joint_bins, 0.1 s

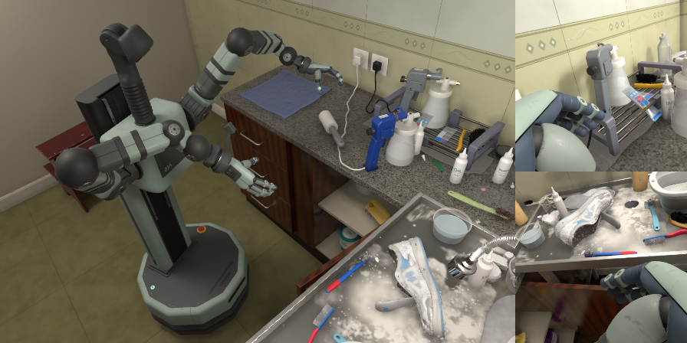R joints 145 32 66 116 50 -1 62, 508 -24 1031, 26 80 -54, 78 -51 -36, 81, tips 13 -10 103, 18 89 104, 3 90 105, -11 90 102. L joints 145 17 -76 99 -70 13 27, 470 543 986, 59 -33 -74, -66 -72 -21, 72, tips 13 3 104, 18 -82 106, 3 -82 105, -10 -82 102. Torso joints 574. Camera 940 -646 1713, -44 60 -66, 86 51 -11

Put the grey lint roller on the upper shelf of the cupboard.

128 128 128 127 128 127 128 255 128 128 128 128 128 128 128 128 128 128 128 128 120 136 132 124 127 130 118 228 128 128 128 128 128 128 128 128 128 128 128 128 127
